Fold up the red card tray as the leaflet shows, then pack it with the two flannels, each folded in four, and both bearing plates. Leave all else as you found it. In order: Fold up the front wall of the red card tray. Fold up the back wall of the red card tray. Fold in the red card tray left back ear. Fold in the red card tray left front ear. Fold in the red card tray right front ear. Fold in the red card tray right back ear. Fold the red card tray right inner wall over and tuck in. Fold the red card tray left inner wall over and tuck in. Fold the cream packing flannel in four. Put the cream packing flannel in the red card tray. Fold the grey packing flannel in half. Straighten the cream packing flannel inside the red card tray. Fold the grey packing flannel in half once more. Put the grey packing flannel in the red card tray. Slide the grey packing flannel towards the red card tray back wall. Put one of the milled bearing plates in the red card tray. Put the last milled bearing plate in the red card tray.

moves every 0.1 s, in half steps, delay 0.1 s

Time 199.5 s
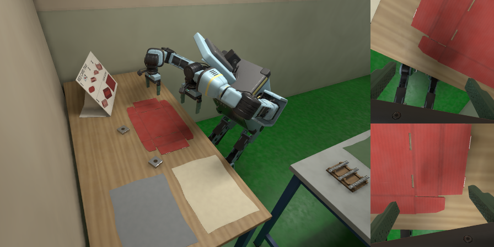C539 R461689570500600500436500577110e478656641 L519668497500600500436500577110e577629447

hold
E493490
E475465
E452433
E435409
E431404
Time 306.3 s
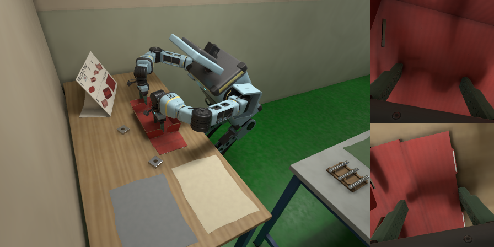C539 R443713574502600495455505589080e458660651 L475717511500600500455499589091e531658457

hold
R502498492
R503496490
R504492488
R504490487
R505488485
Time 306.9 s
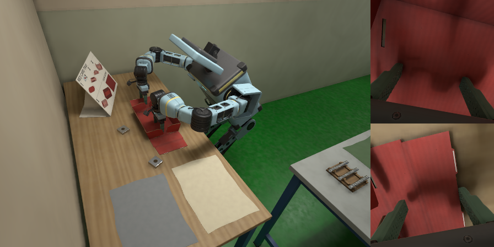C539 R443711574502600495455505589081e458659650 L475717511500600500455500589091e531658456

R506486483
R508484479
R509484478
R509486478
R508488479
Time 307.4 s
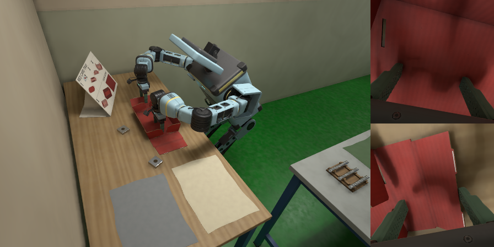C539 R444707571502600496455505589081e457657648 L475717511500600500455499589091e531658456

R508492479
R507494481
hold
hold
hold
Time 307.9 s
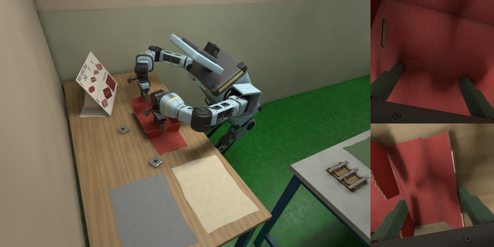C539 R445704569502600496455505589081e457656645 L475717511500600500455499589091e531658457

R496512504496498498500e503500513
R489522517496496496500
R488530521
R489532517496500498495
R489526517
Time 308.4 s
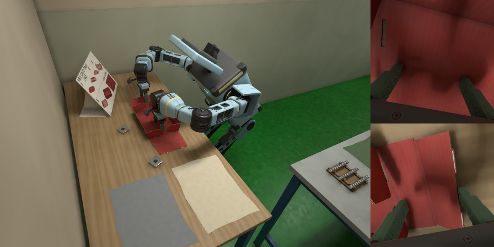C539 R444708572503600494454506588080e458657649 L475717511500600500455499589091e531658456

R488516519498500499478
R482506531500500500500
R474496543500500500469
R470492552
R468498556500500500481
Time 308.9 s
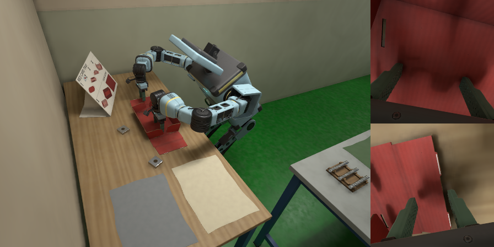C539 R439710581503600493454507589034e461660659 L475717511500600500455499589091e531658456

R474508543e512500526
R483516525
R493524510
R496528503
R498520499
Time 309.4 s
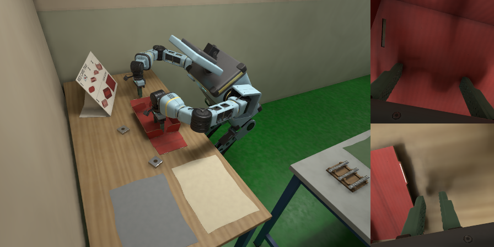C539 R435714590503600494454507589022e463662663 L475717511500600500455499589091e531658456

hold
hold
hold
R501508494503500499500
R504510487504500500500
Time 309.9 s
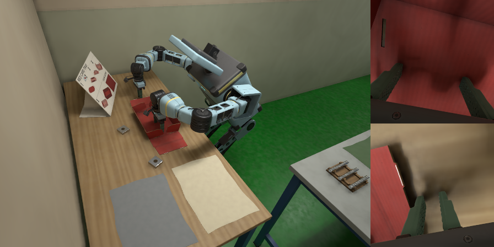C539 R435716590503600494454507589022e463662663 L475717511500600500455499589091e531658456

R506494483504500502500
R508472479504500502500
R509460478
R510458476502500501503
R511460474502500501500
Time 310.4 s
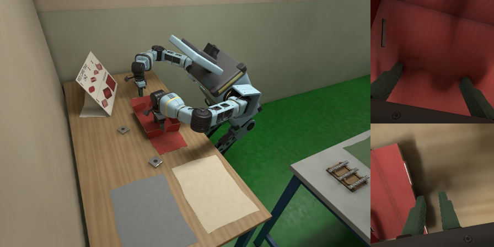C539 R437709585502600497454503589024e461659658 L475717511500600500455499589091e531658456

R512462472502500501503e493476479
R512464470502500501500e495474475
R513464469502500501504
R515468465
R518470464502500501504
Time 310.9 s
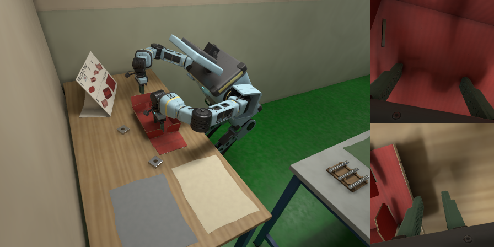C539 R441699578501600499454501589030e459654653 L475717511500600500455499589091e531658456

R519474462
R520476461502500501505
R520480459
R520484459500500500504
R520490461
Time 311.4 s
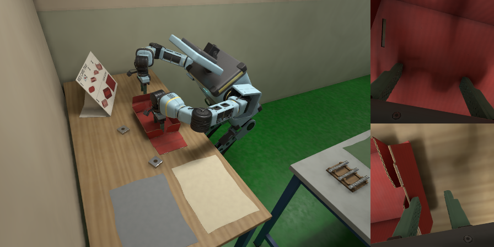C539 R446691567499600501455499589041e457649641 L475717511500600500455499589091e531658456

R520496461501498498504e497488465
R519500462e498488468
R518504464500500500505
R516508468
R514512471499500497503
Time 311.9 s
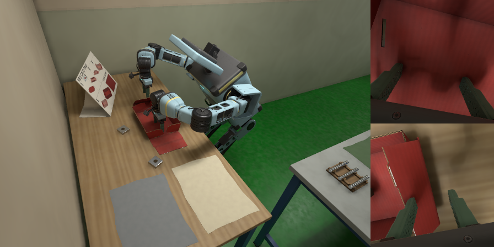C539 R451691557499600500455499589050e456647632 L475717511500600500455499589091e531658457

R511512479
R505512485
R502510492
hold
hold
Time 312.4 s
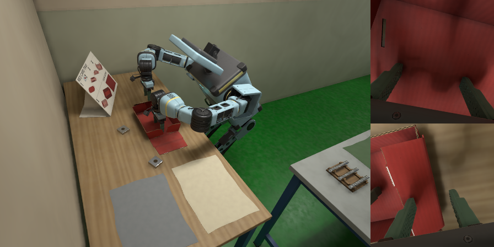C539 R453692554500600500454500589053e456647629 L475717511500600500455499589091e531658457

R498506499
R499508497
R500512496
R500514496
R500516496
R500516496
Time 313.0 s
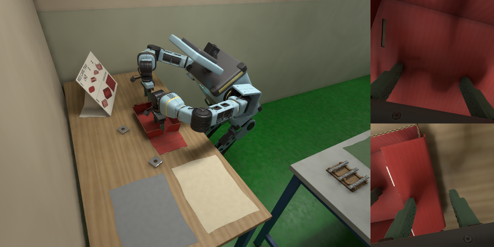C539 R454693553500600499455501589053e456648629 L475717511500600500455499589091e531658457

R500516496
R499516497
R499518497
R498518499502500501503
R498518499
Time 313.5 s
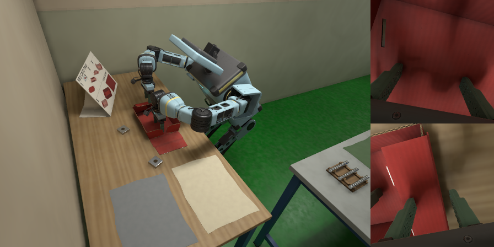C539 R454696552500600499455501589053e455649627 L475717511500600500455499589091e531658457

R498518499
R498518499503498499497
R498518499
R498518499502500501494
R498518499
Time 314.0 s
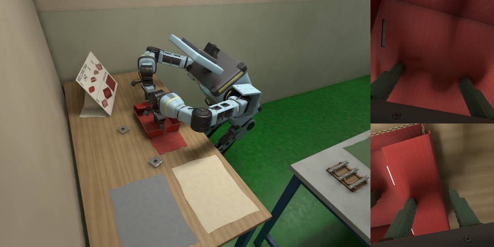C539 R454699551501600500454501589053e455651627 L475717511500600500455499589091e531658457

R498518499
R498518499503500499495
R498518499
R498518499503500499496e502500496
R497520501
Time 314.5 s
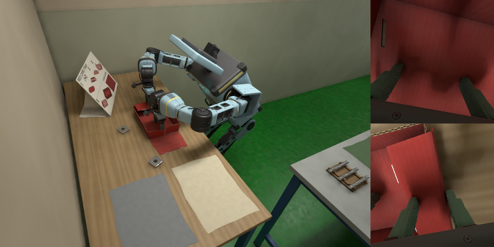C539 R455702550500600500454500589045e455652626 L475717511500600500455499589091e531658457

R497524501500500500495
R496518503500500500500
R496518503501500498495
R496520503
R496522504503500499493
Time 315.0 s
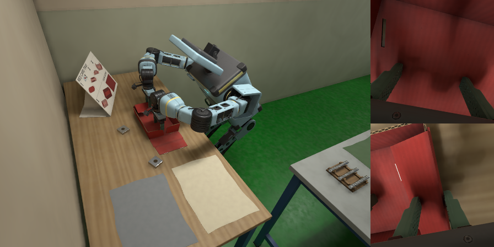C539 R455704550500600500454500589036e455653627 L475717511499600500455499589091e531658457

R496524504
R496524504
hold
hold
R496522503503500499505
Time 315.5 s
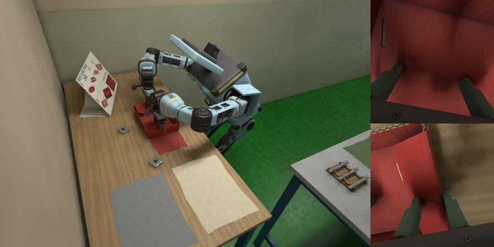C539 R455705551500600500454500589034e455653627 L475717511499600500455499589091e531658457

hold
hold
hold
hold
hold
